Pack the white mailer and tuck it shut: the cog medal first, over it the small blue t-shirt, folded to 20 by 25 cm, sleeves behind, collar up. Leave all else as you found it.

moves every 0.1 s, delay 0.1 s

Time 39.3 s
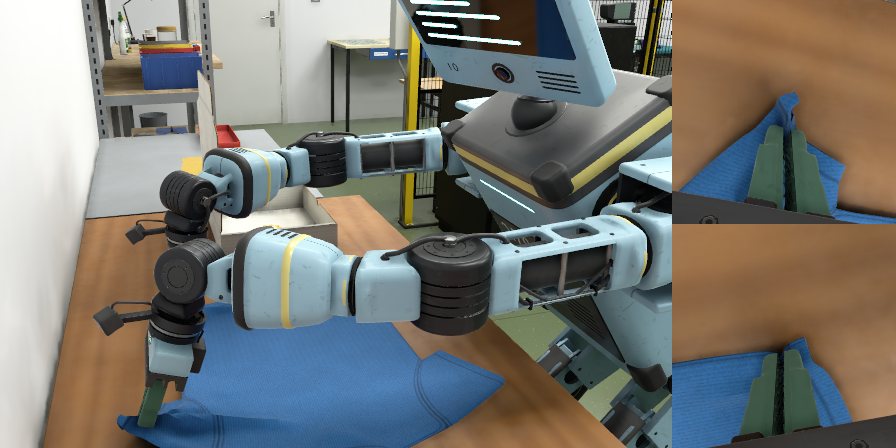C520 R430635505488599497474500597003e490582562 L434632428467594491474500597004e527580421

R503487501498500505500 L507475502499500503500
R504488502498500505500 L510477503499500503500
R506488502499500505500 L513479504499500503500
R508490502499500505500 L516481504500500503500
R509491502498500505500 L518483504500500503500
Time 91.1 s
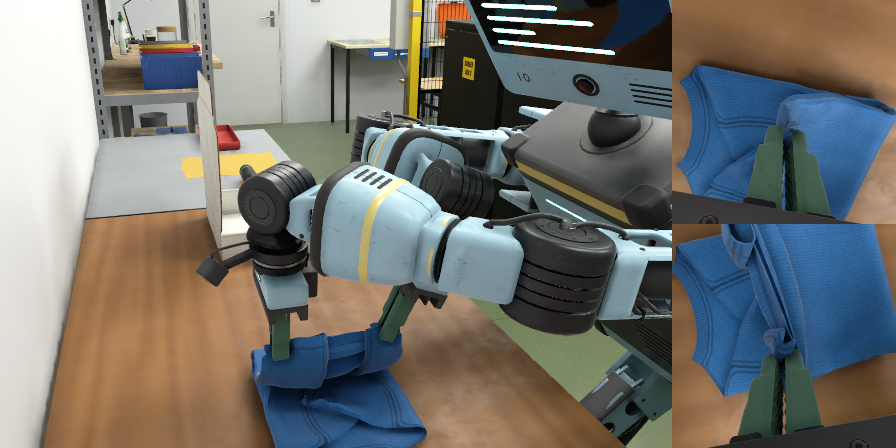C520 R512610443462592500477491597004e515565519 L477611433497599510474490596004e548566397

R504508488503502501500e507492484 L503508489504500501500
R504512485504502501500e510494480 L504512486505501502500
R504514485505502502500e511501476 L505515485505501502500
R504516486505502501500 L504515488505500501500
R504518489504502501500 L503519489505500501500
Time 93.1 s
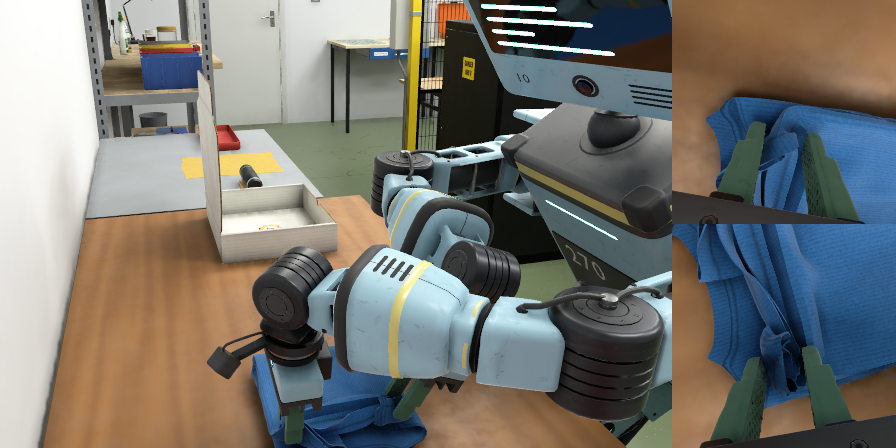C520 R515628430460591508481483597028e522575501 L480630420495598518475482595029e554578381

R507499476489496497507 L507499475488500496507
R506494479490496497500 L506494479489500497500
R504487488492496497505 L504488489491500498505
R501481497495497498500 L501480498494500499500
R499476503497499499504 L499475502496500499504
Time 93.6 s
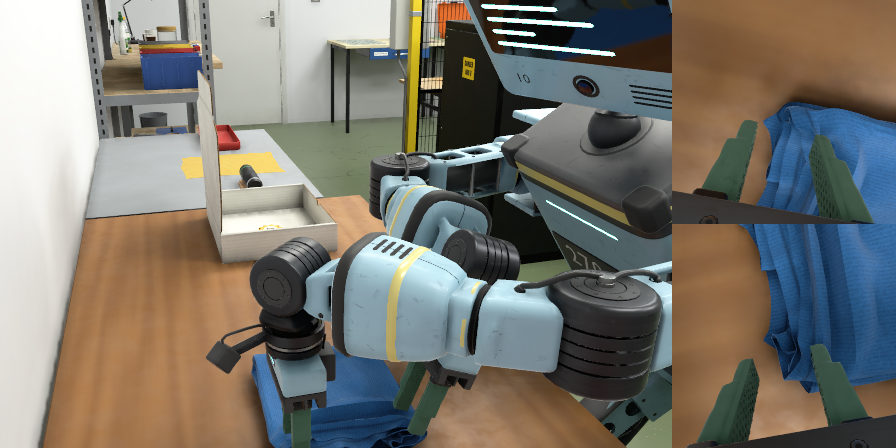C520 R518626420465593489474502596040e521576502 L483627410500600498474502597041e554573382

R498477509 L497476509
R497481515499500500503 L496479515
R494486521500500500500 L495484520
R494489523 L494487523500500500504
R494491524 L493491525
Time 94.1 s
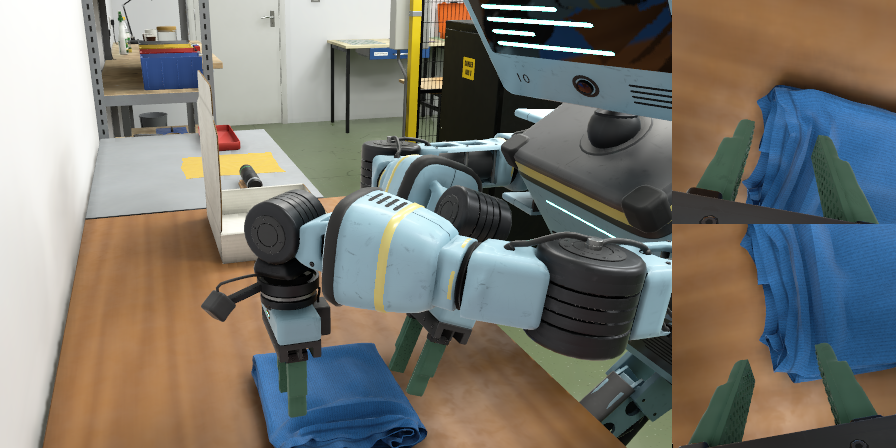C520 R516615426465593485473505596047e518571510 L482615416501600495474505596045e551567388

R494493525 L493492526
R493495526 L493494526
R493497526500500500503 L493495527
R494498525 L493497526
R494499525 L493498525
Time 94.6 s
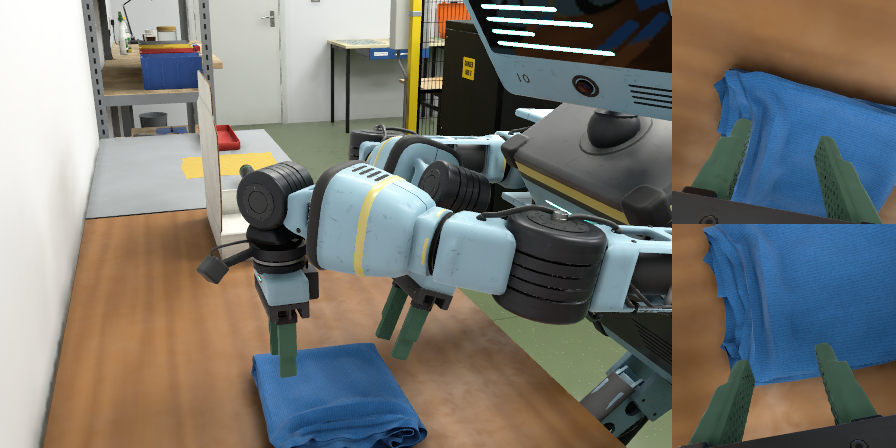C520 R513611440465593485472505596050e513570523 L478611430502600495474505596049e547565401

R495499521 L495499521
R496500515 L496500516
R498500507 L498500507
hold
R500500500
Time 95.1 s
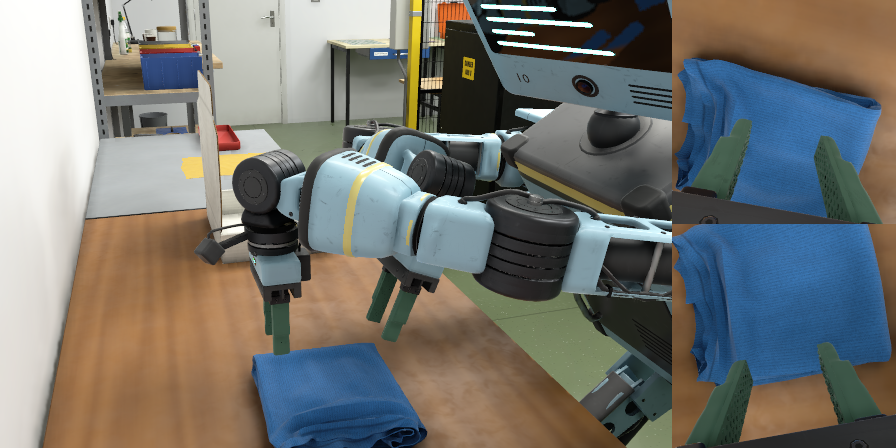C520 R511611449465593485472505596050e511570532 L476611440502600495474505596049e545565411

L500500500
B500500499
B500500489
B500500472
B500500455
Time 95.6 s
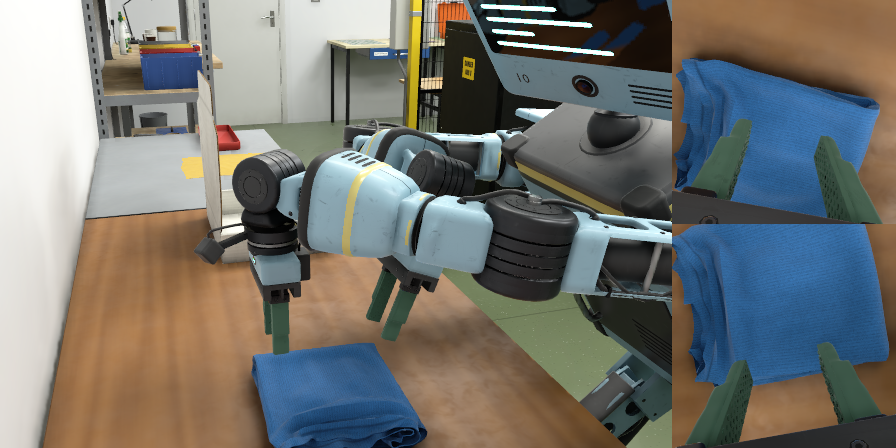C520 R511611450465593486474505596050e512570533 L475611441502600495475505597049e544565412

B500500446
B500500447
B500500457
B500500475
hold
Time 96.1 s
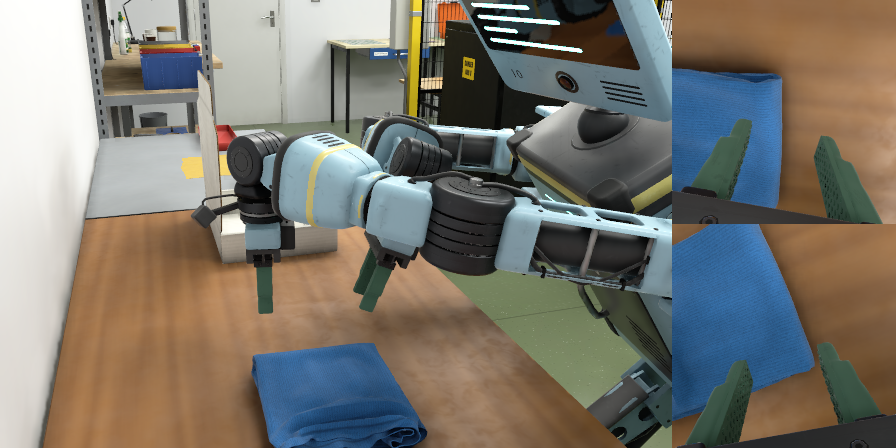C520 R506611472463593492491505599050e521570553 L469611470501600495493505600049e532565429

hold
hold
hold
hold
R499504500500498500500 L501504498499498501500
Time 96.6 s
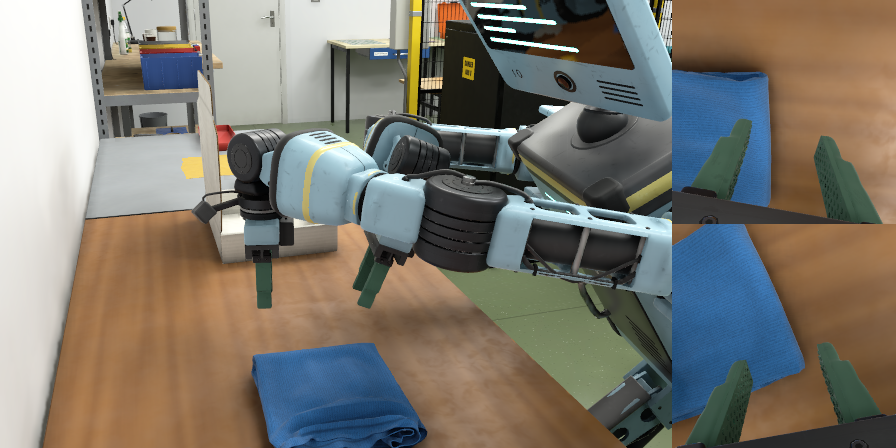C520 R505611474463593493492505600050e522570555 L469611471501600495494505600049e531565430

R499508499499495501500 L501509495499496502503
R498513499498493501500 L502514492498494503500
R497515499498491501503 L502516490497492503500
R497517499498490501500 L502518489497491504500
R497516499497491501500 L502518489498491504500
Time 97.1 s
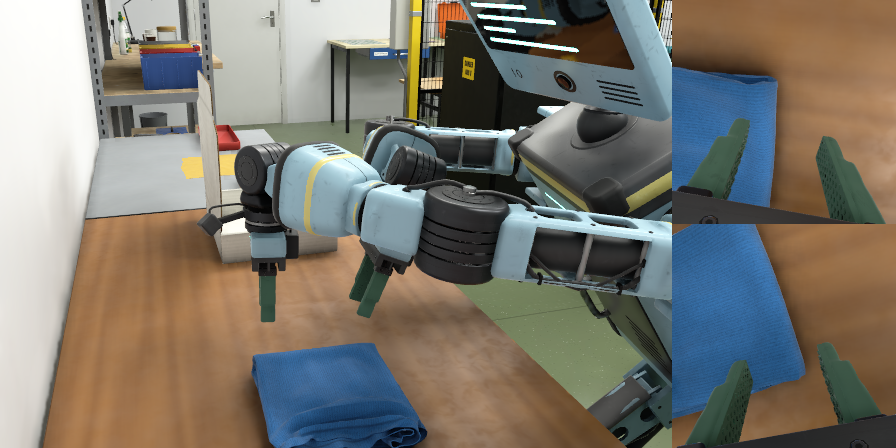C520 R505616473463592487482507598051e522574558 L470616468497600492485508599052e531567424

R498514499498492501500 L503515491498493503500
R498510500499494501500 L502510494499495502500
hold
L500502499
L500500500
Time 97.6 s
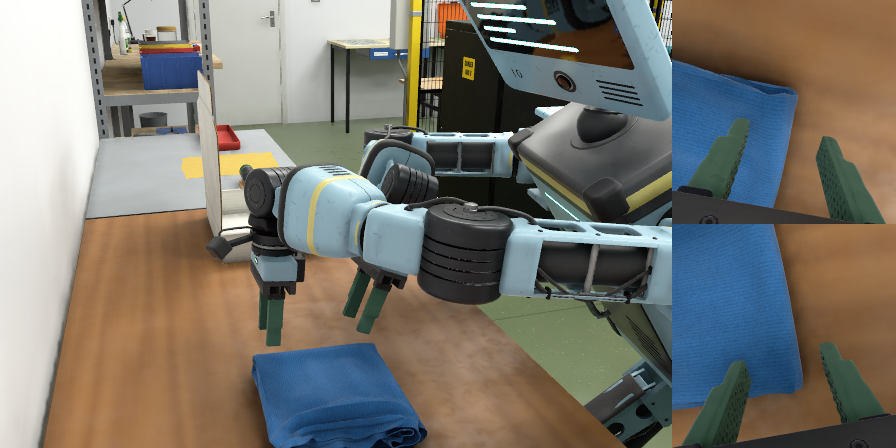C520 R503622473463591480470509595053e523578562 L471623464493599488473510596052e531569418

R500500500
R500501500 L500500500
R500504500 L500503500
R500507499 L500507500
R500511499 L500512500
R500514499 L500515499
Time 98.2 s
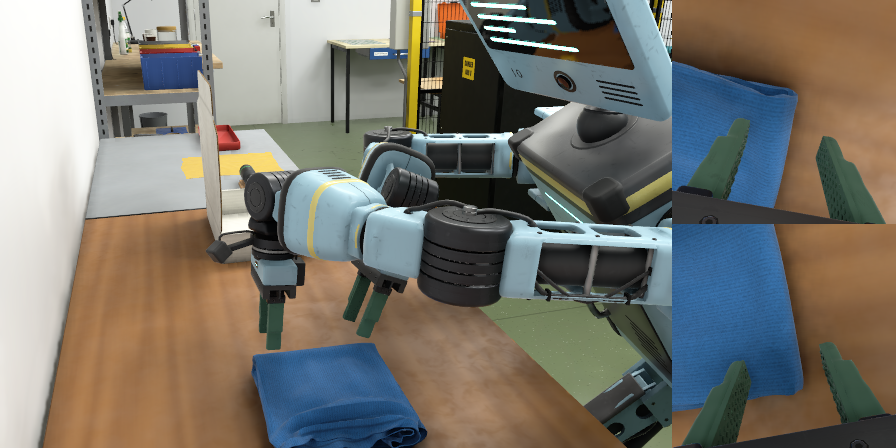C520 R503624473463591480470509595053e523579561 L471625464493599488474510596052e530570418

R500516500 L500516499
R500515499 L500515499
R500515500 L500516500
R500515500 L501516500
R500513500 L501513500
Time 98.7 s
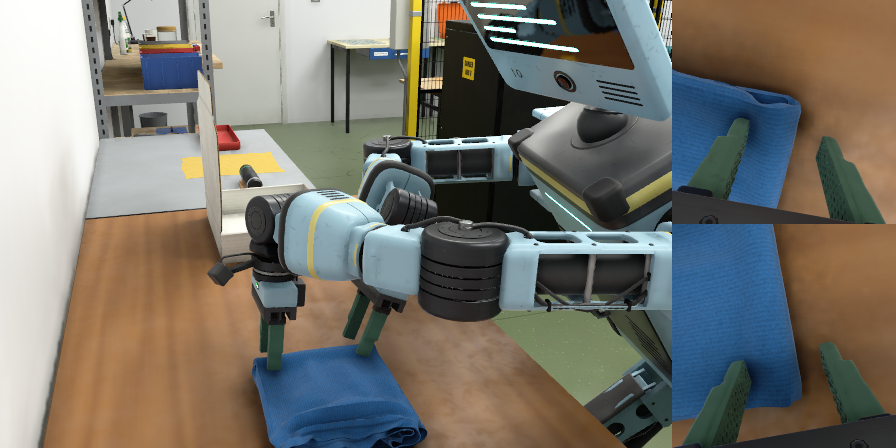C520 R503633473463591480471509595053e523583561 L471633464493599488473510596052e530575418

R500509499 L500509499
L500505499
hold
L500501500
hold
R500502500500500500493 L500501500500500500495
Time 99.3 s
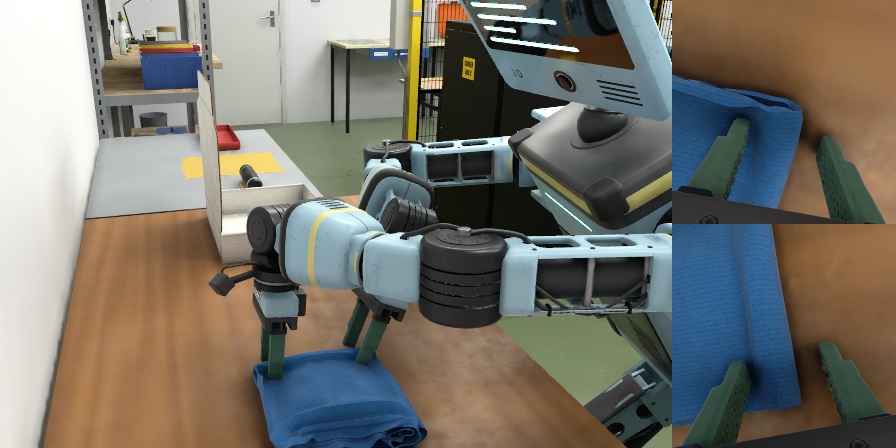C520 R503635472463591480471509595053e523585561 L471636464493599488473510596052e530577418

R500502499 L500502499
R501502498500500500490 L500503498500500500493
R501502498 L500503497
R501502498501500499493 L501502498500500500493
R501502498 L501502497
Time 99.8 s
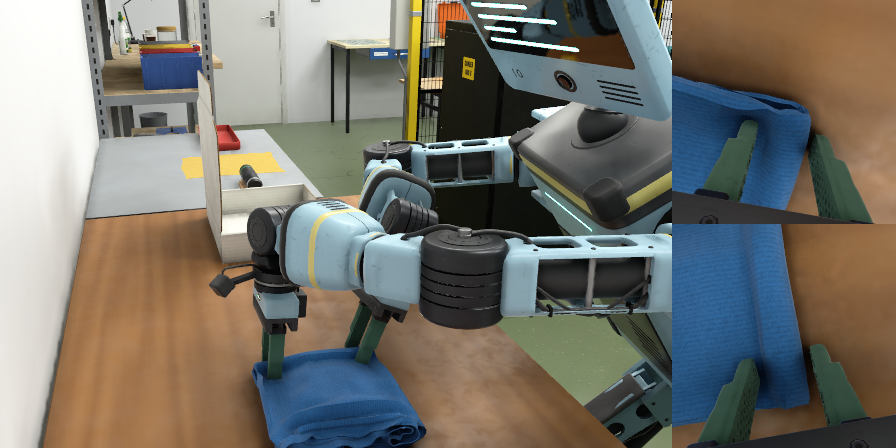C520 R503635471463590479470510595034e523586561 L471637463493599487473510596034e530577417

R500502498501500500493 L500502497500500500493
R500502498 L500502497
R500503498501500500493 L501503498501500500493
R501503497 L501503497
R501503497500500499492 L501503497500500500492
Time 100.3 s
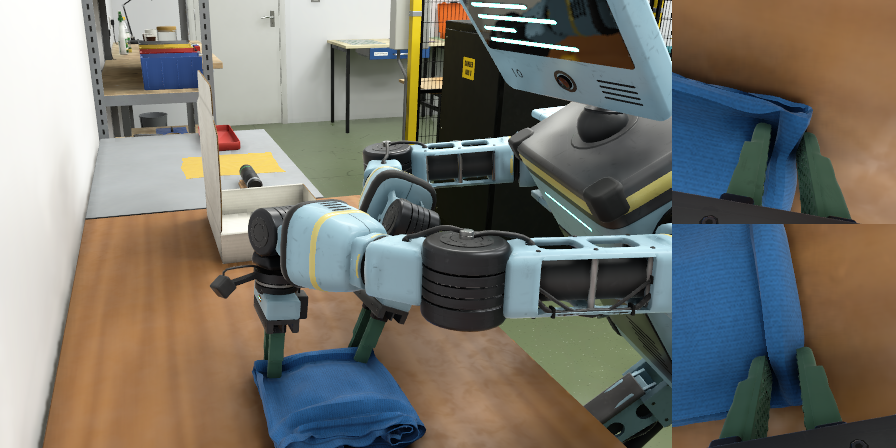C520 R504635470463591480470509595020e523585559 L472636462493599488473510596021e530576415

R501503497 L500503496500500500500
R501503497500500499495 L500503497500500500493
R501503497 L501503496
R500503497 L501504497500500499495
R501503497 L500504496501500499495
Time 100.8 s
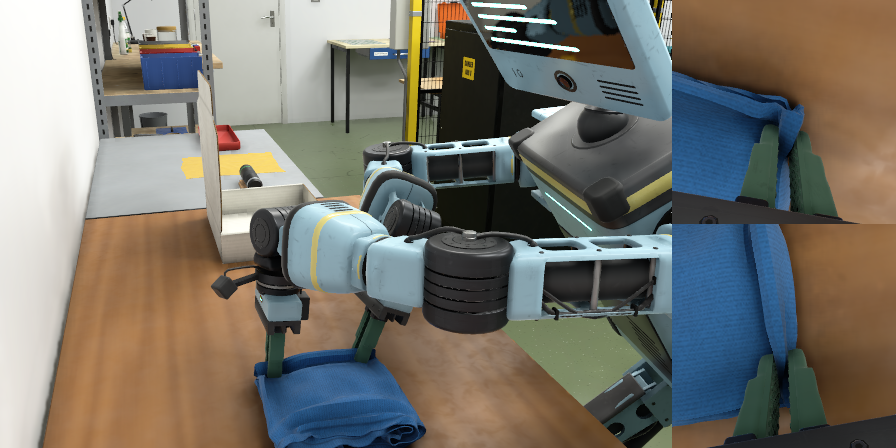C520 R504635469463591479470510595009e523586558 L472636460493599487473510596008e531576414

R501503497 L500505496
L500505497500500500500
hold
hold
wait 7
R500497499501500500500 L500498498500500500500
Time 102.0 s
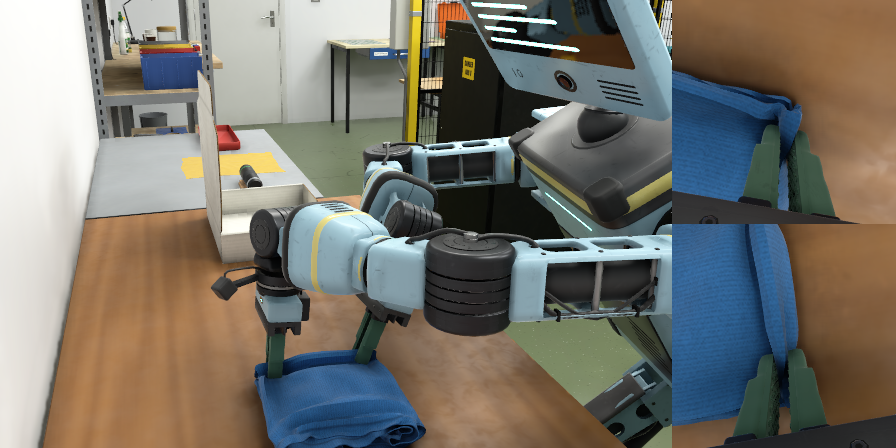C520 R504635468463591479470510595009e523585557 L472636460493599488473510596008e531576413

R500489498502501500500 L500490497501500500500
R500479497502501500500 L500480496502500501500
R501471498503501501500 L500471497503500501500
R501468498503501501500 L501467498504500501500
R501468497503502501500 L501468497504500501500
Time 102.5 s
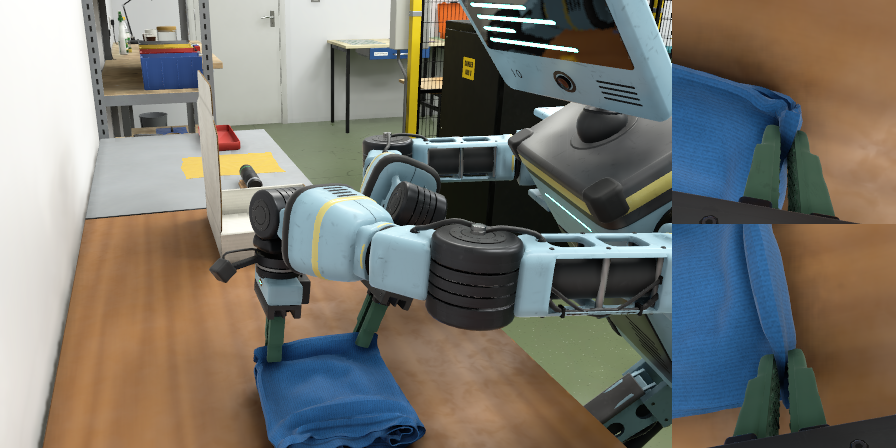C520 R505625467462591484472505596008e522580554 L472626458492599492473506596007e531572409

R501468496504502501500 L501468496504501501500
R502468495504502501500 L502468496504501501500
R502468495504502501500 L503468495504500501500
R503469495504502501500 L503469496504500501500
R503468496504502501500 L503468496504500501500
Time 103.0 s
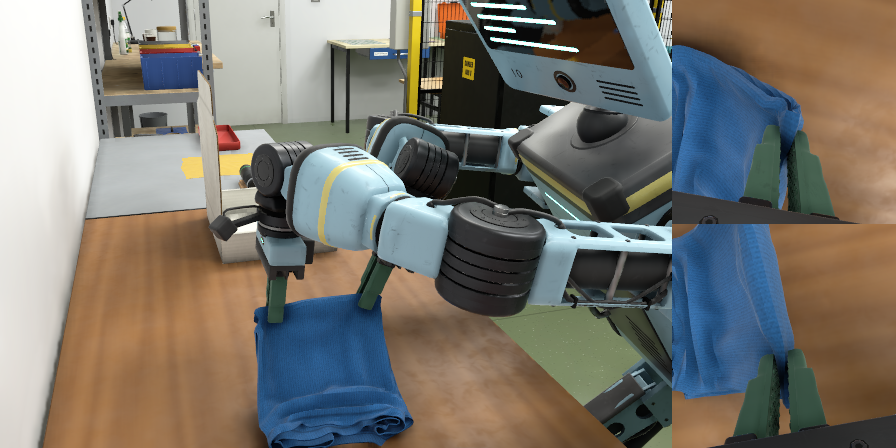C520 R506608465460591491475498597008e522569547 L473609456490599499474498597007e534565404

R503468497504502501500 L503469497504501501500
R502467499504502501500e506475491 L502468499504501501500
R502468501504501501500e509467493 L502468501503500501500
R501467504503501501500e510465499 L502467504503500501500
R502468506502502501500e512464501 L502468507503500501500
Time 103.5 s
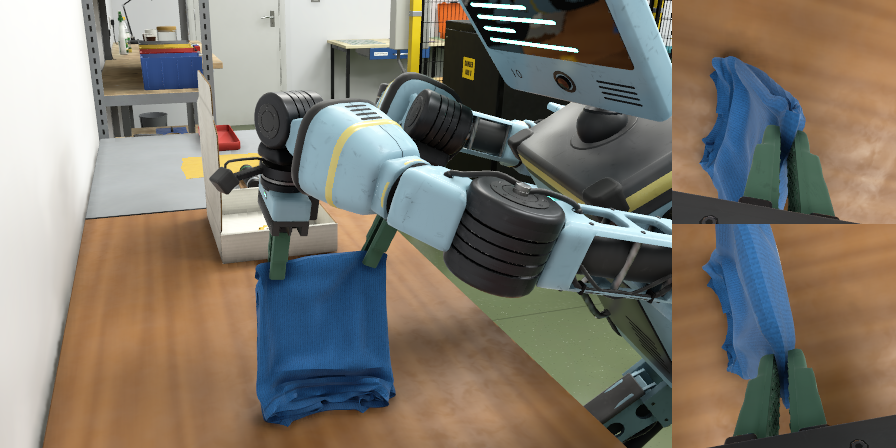C520 R507591464459591499478491597008e526555541 L475591455488599506475491596007e536558401

R502467508502502501500 L502468508503500501500
R502469509503501501500 L502469508503500501500
R502469508503501501500 L502469509503501501500
R502468508503502501500 L503468509503501501500
R503468509503501501500 L503469508503500501500
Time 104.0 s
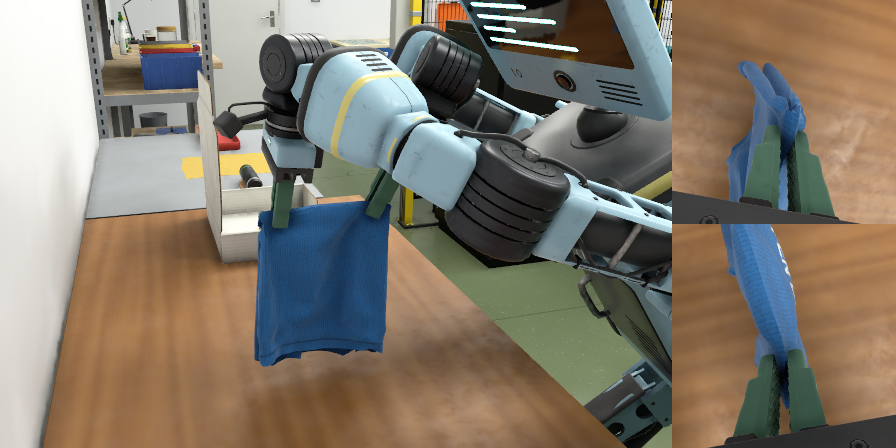C520 R508573468457590504481486597008e531541542 L476574460486598512476485596007e537550405

R503469509503501501500 L503469509503500501500
R502475507 L502475508
R501483505502501500500 L501483506502500500500
R500491503 L500491503
hold
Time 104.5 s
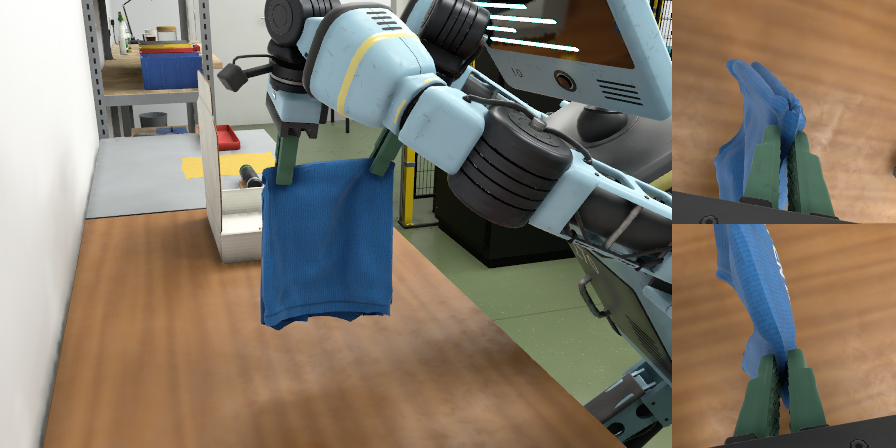C520 R510560472457590509482482597008e535533542 L477561463486598517476480595007e538543411

hold
hold
hold
hold
hold
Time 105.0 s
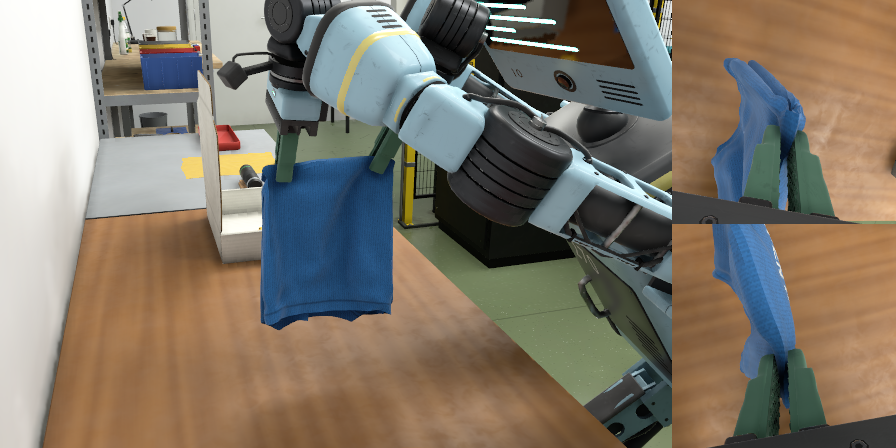C520 R510560472456590509482482597008e535533541 L477561463486598517476480595007e539543411

hold
hold
hold
hold
hold
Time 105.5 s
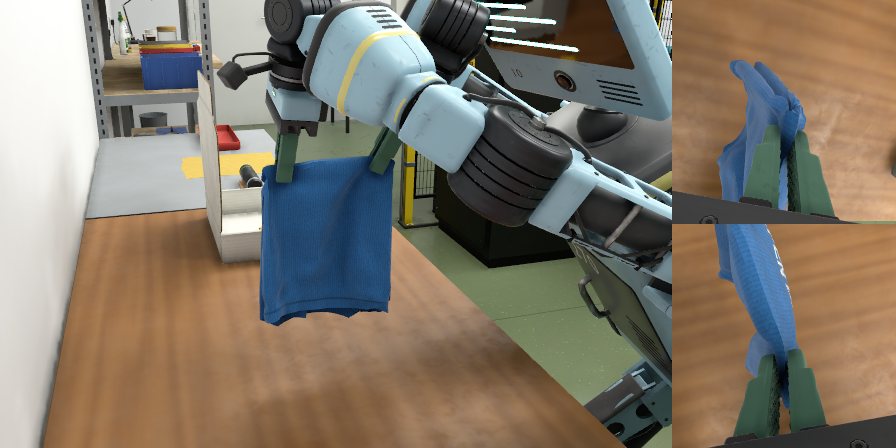C520 R510560472456590509482482597008e535533541 L477561463486598517476480595007e539543411

B500499500
B500497500
B501494500
B501492500
R500500501 B502490500
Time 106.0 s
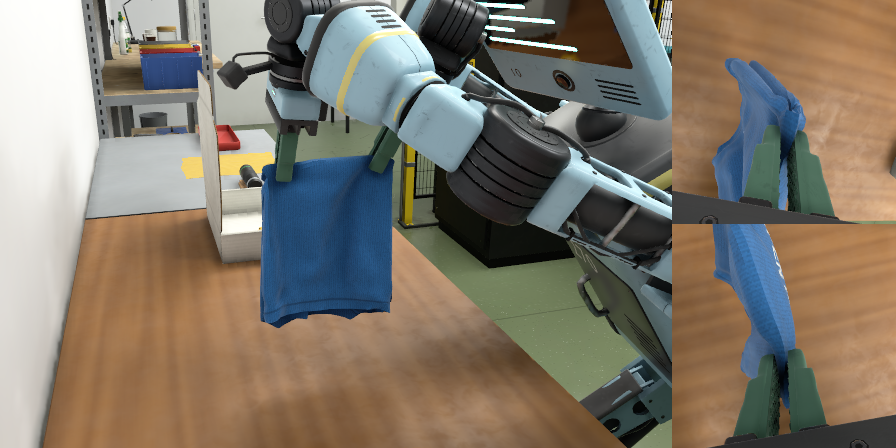C520 R509560474456590509482482597008e535533543 L477561465486598517476480595007e538543413

B502488500
B502486500
B502484500
B502482500
B503480500
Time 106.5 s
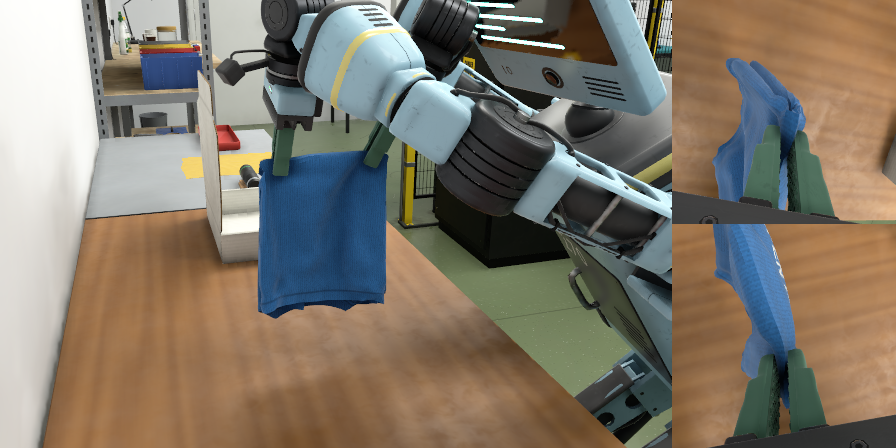C520 R508560481456590509482482597008e533533549 L476561472486598517476480595007e537543419

B503478500
B503477500
B503475499
B504473499
B504471500
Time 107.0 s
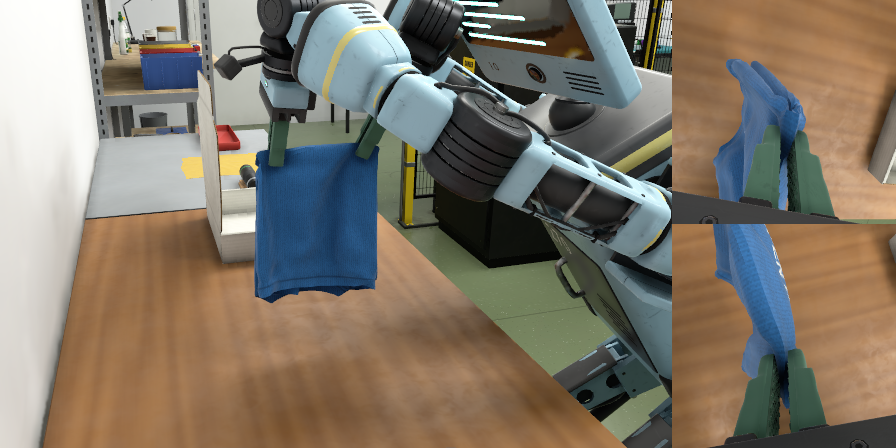C520 R505560493456590509482482597008e531533561 L473561485486598517477480595007e534543431

B504470500
B504468500
B505467500
B505466500
B505465499
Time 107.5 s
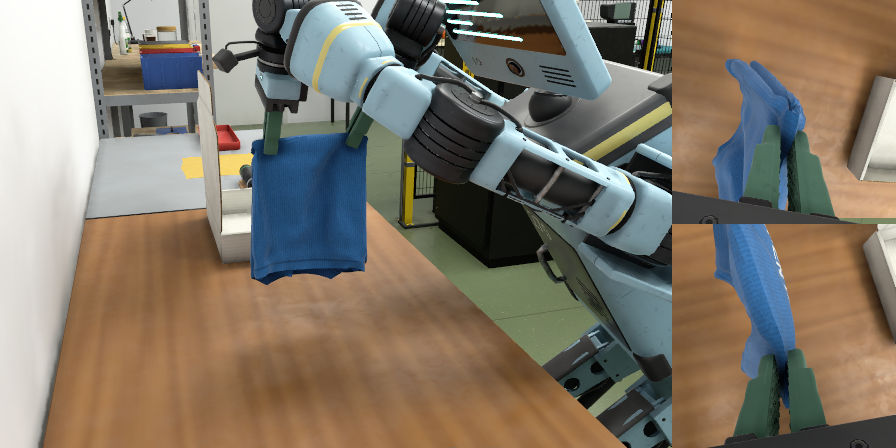C520 R502560510456590509482482597008e528533578 L470561502486598517477480595007e531543448

B505464499
B505462500
B505461500
B505461500
B506461499
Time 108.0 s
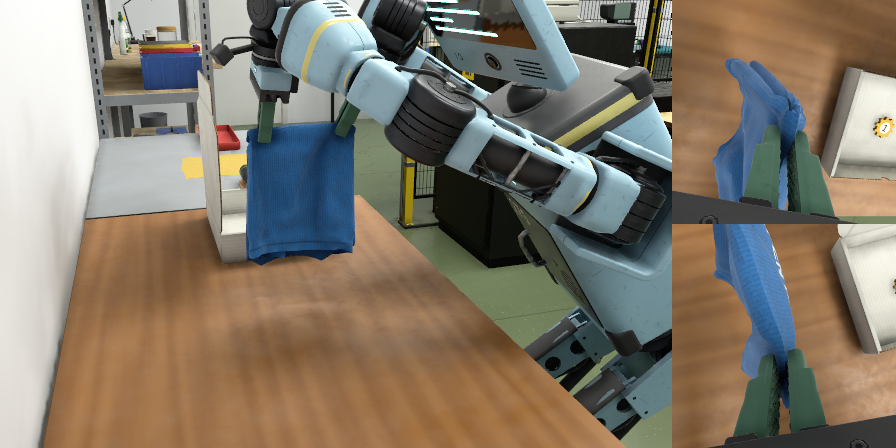C520 R498560531457590509483482597008e524533598 L466561522486598517477480595007e527543468

B506460499
B506459500
B505459500
B505459500
B506459499
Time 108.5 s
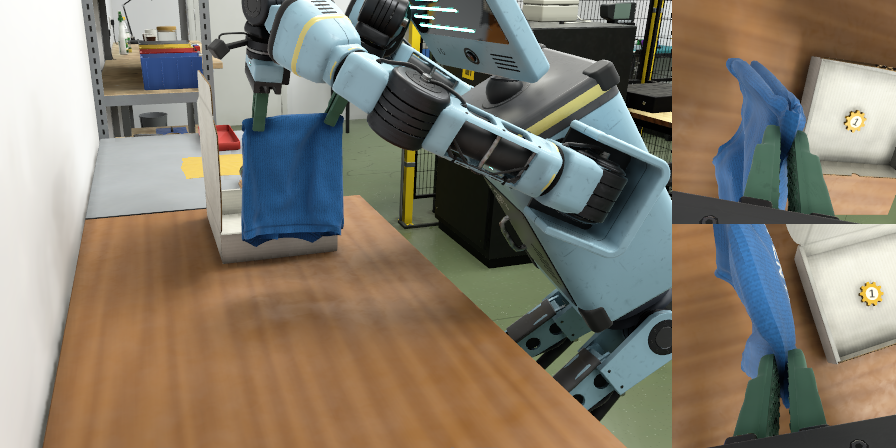C520 R494560552457590509483482597008e520533619 L461561544486598517477480595007e523543489

B506460499
B506460500
B505460500
B505460500
B505461499
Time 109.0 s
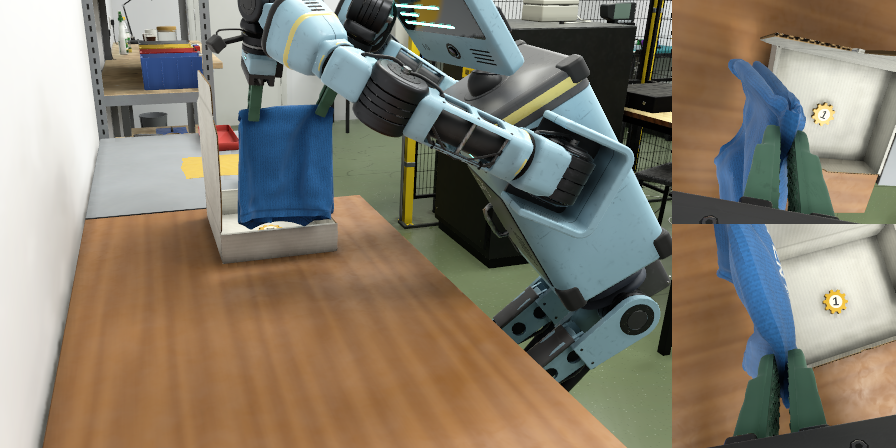C520 R489560574457590509483482597008e515533641 L457561566486598517477480595007e518543511

B506461500
B505462500
B505463500
B505464499
B505465499
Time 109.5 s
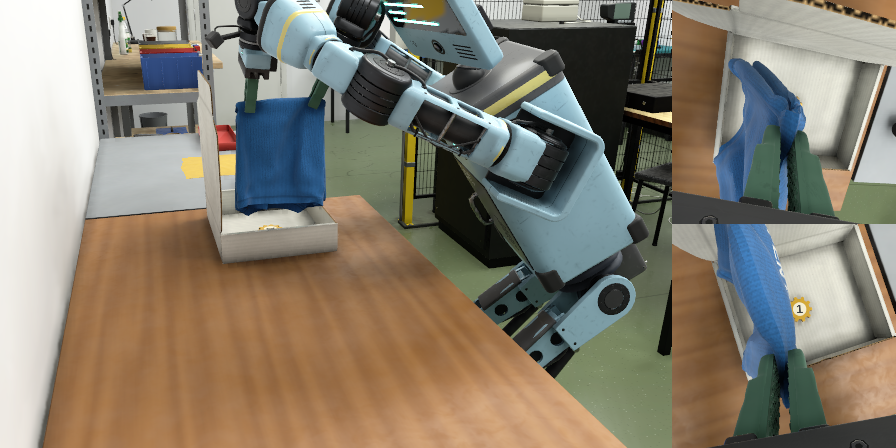C520 R485560595457590509483482597008e511533662 L453561587486598517477480595007e514543532

B505466500
B504468500
B504470500
B504471500
B504472500
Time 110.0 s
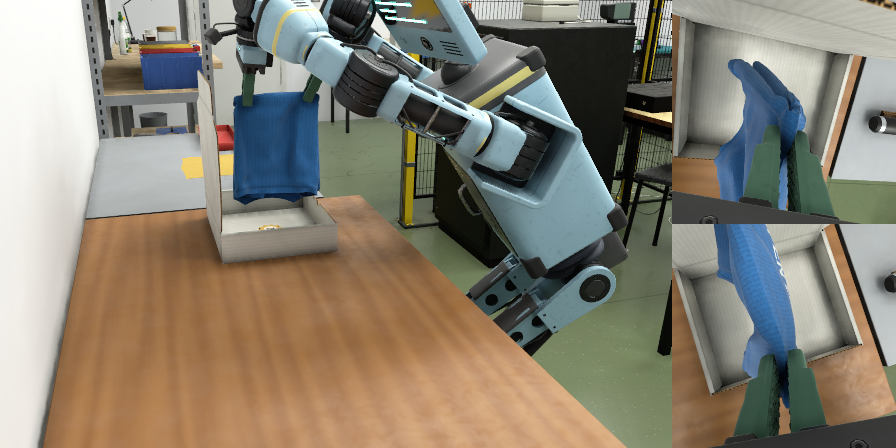C520 R482560612457590509483482597008e508533680 L450561604486598517477480595007e510543550

B504474499
B503475499
B503477500
B503479500
B503481500
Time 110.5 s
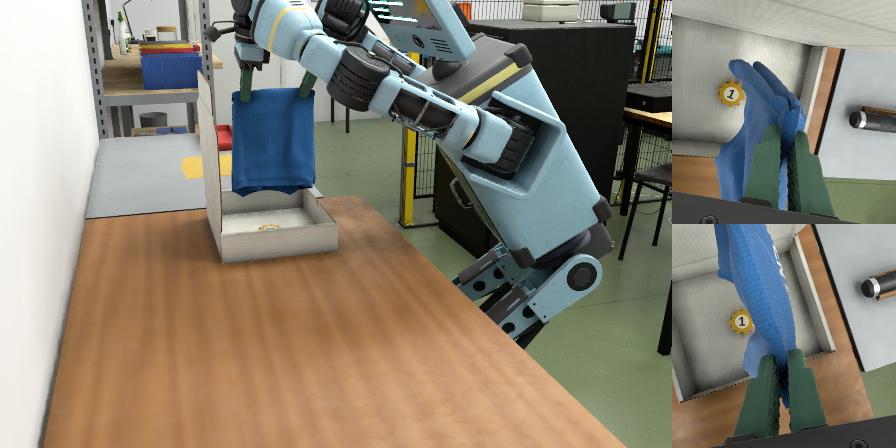C520 R479560626457590509483482597008e505533694 L447561618486598517477480595007e508543564

B502483500
B502485500
B502488500
B502490500
B501491500
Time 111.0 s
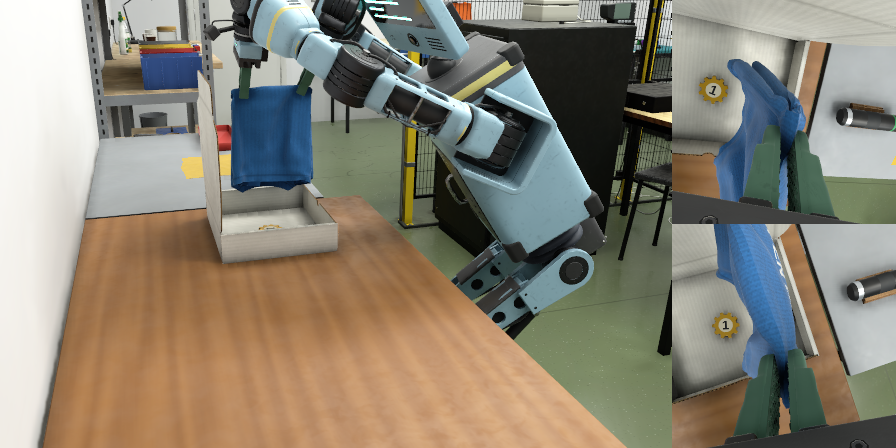C520 R478560634457590509483482597008e504533702 L445561626486598517477480595007e506543573

B501493500
B500496500
hold
hold
hold
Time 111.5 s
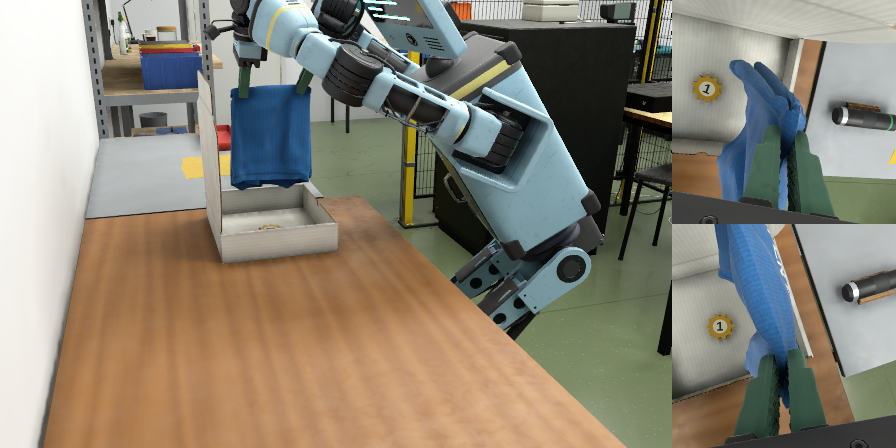C520 R477560636457590509483482597008e503533705 L445561628486598517477480595007e505543576

hold
hold
hold
hold
hold
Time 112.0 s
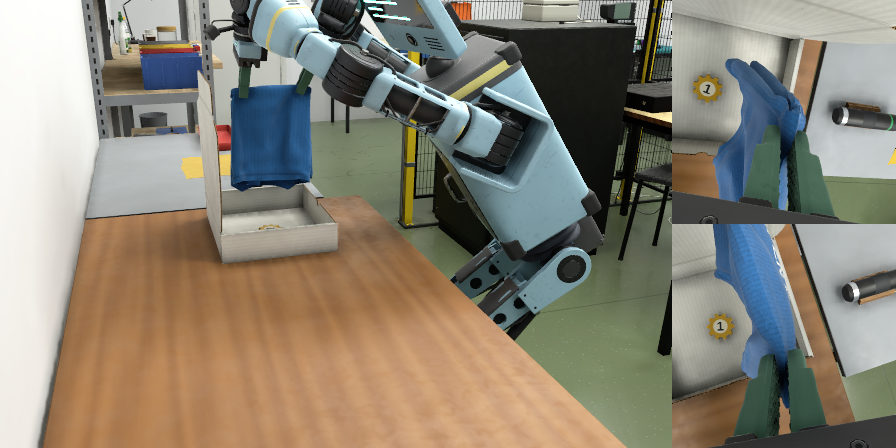C520 R477560636457590509483482597008e503533705 L445561628486598517477480595007e505543575

hold
hold
hold
R497500507502501501500 L497500507502500501500
R494499515504502501500 L494499515505500501500
